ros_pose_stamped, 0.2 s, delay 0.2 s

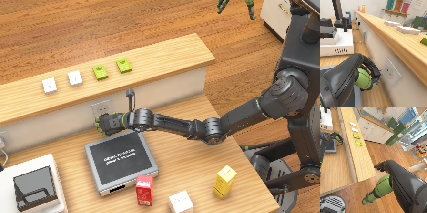R 292 49 1378, 0 0 -100, 100 0 0, 96, tips 15 -12 123, 21 106 124, 4 106 125, -13 107 122, -28 104 102. L 673 406 1010, 52 -48 -70, -72 -70 -5, 30, tips 14 -27 124, 21 -72 125, 4 -71 126, -12 -64 122, -28 -66 109. Camera 147 1087 2080, 25 -59 -77, -92 -38 -1
right_pose: {position: {x: 0.2922, y: 0.0492, z: 1.3780}, orientation: {x: -0.707, y: -0.707, z: 0.001, w: 0.001}}
right_gripper: {position: 0.0960}
right_thumb: {thumb_x: 0.0149, thumb_y: -0.0120, thumb_z: 0.1231}
right_index: {index_x: 0.0211, index_y: 0.1056, index_z: 0.1242}
right_middle: {middle_x: 0.0039, middle_y: 0.1063, middle_z: 0.1253}
right_ring: {ring_x: -0.0126, ring_y: 0.1067, ring_z: 0.1216}
right_little: {little_x: -0.0282, little_y: 0.1043, little_z: 0.1022}
left_pose: {position: {x: 0.6729, y: 0.4057, z: 1.0101}, orientation: {x: 0.846, y: -0.368, z: 0.364, w: 0.127}}
left_gripper: {position: 0.0297}
left_thumb: {thumb_x: 0.0137, thumb_y: -0.0268, thumb_z: 0.1238}
left_index: {index_x: 0.0211, index_y: -0.0719, index_z: 0.1255}
left_middle: {middle_x: 0.0040, middle_y: -0.0709, middle_z: 0.1260}
left_ring: {ring_x: -0.0124, ring_y: -0.0644, ring_z: 0.1218}
left_little: {little_x: -0.0278, little_y: -0.0661, little_z: 0.1091}

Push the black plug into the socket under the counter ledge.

right_pose: {position: {x: 0.2921, y: 0.0493, z: 1.3781}, orientation: {x: -0.707, y: -0.707, z: 0.000, w: 0.001}}
left_pose: {position: {x: 0.6718, y: 0.4036, z: 1.0108}, orientation: {x: 0.849, y: -0.334, z: 0.382, w: 0.150}}
left_gripper: {position: 0.0147}
left_thumb: {thumb_x: 0.0194, thumb_y: -0.0626, thumb_z: 0.1081}
left_index: {index_x: 0.0202, index_y: -0.0498, index_z: 0.1184}
left_middle: {middle_x: 0.0045, middle_y: -0.0565, middle_z: 0.1213}
left_ring: {ring_x: -0.0124, ring_y: -0.0644, ring_z: 0.1217}
left_little: {little_x: -0.0278, little_y: -0.0662, little_z: 0.1090}
